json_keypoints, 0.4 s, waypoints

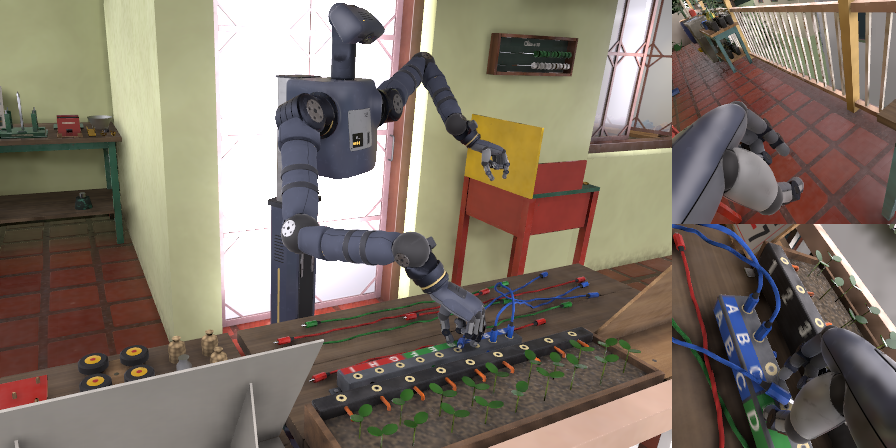R 626 -397 50, 6 8 -100, 96 26 8, 20, tips 15 22 124, 15 68 125, 7 44 70, -10 41 63, -22 40 57. L 419 414 212, 36 -15 -92, -74 -65 -18, 15, tips 15 -26 124, 15 -68 125, 7 -44 74, -10 -40 66, -22 -39 60. Base. Camera 919 -1349 611, -51 80 -32, 83 55 4
{"right": {"points": [619.0, -406.5, 169.2, 606.6, -401.7, 48.4, 644.8, -391.6, 51.3], "thumb": [14.9, 21.7, 123.6], "index": [14.9, 68.0, 125.1], "middle": [6.5, 44.4, 70.4], "ring": [-9.8, 40.7, 63.3], "little": [-22.0, 40.2, 56.9]}, "left": {"points": [375.8, 432.2, 322.8, 406.0, 402.5, 209.1, 431.9, 425.3, 215.5], "thumb": [15.1, -25.7, 124.2], "index": [14.8, -67.9, 125.3], "middle": [6.5, -43.6, 74.1], "ring": [-9.6, -40.0, 65.8], "little": [-21.6, -38.7, 59.9]}, "base": [0.0, 0.0, 0.000]}

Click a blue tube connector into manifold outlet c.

{"right": {"points": [616.1, -394.0, 174.2, 605.7, -401.3, 53.1, 645.3, -390.8, 56.0], "thumb": [14.6, 20.3, 125.4], "index": [15.0, 68.2, 124.6], "middle": [6.0, 44.3, 73.1], "ring": [-9.8, 40.8, 65.9], "little": [-21.7, 39.8, 58.5]}, "left": {"points": [376.0, 432.1, 322.8, 406.0, 402.3, 209.1, 432.2, 425.4, 215.5], "thumb": [15.1, -25.7, 123.9], "index": [14.6, -67.6, 125.3], "middle": [6.4, -43.8, 74.2], "ring": [-9.7, -39.2, 65.7], "little": [-21.5, -38.7, 60.0]}}
